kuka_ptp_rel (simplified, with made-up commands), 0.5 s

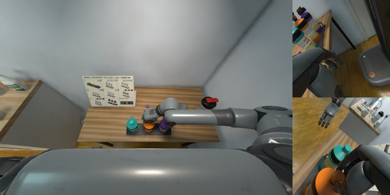R joints 37 57 -83 127 49 -37 -10, 333 -20 1009, 1 1 -100, 1 100 1, 19, tips 17 28 123, 25 66 125, 6 60 124, -14 43 56. L joints -22 81 -62 96 -7 24 14, 132 362 865, -1 0 -100, -25 97 1, 80, tips 17 2 124, 28 -95 125, 6 -95 125, -17 -96 121. Torso joints 909. Base. Head 0 58. Camera 119 0 1649, 53 0 -85, 0 -100 0

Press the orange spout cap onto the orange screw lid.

R: PTP_REL {A1 -0.45, A2 -0.73, A3 -0.43, A4 -1.48, A5 -0.22, A6 0.77, A7 -0.66}
R: GRIP(3.7)
R: SET_middle({middle_x 0.0, middle_y 1.1, middle_z 0.8})
L: PTP_REL {A1 0.07, A2 0.01, A3 -0.05, A4 -0.02, A5 -0.02, A6 0.01, A7 0.06}
L: GRIP(80.4)
